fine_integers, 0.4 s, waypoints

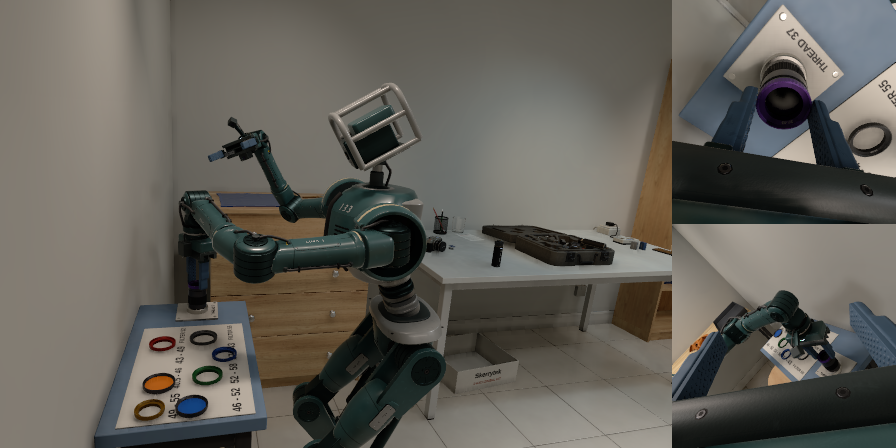R 436 -227 401, 42 90 -14, 81 -44 -39, 110. L 497 33 84, 0 0 -100, -59 81 0, 46. Base. Camera 369 1180 524, -19 -95 -23, -98 18 7
43609,-22710,40061,-17375,-6635,-11628,11000,49651,3342,8434,9718,-29843,-66,4639,0,0,0

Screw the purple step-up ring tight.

43649,-22709,40055,-17373,-6637,-11624,11000,49684,3362,8477,-4333,-31030,-96,4305,19,-28,1
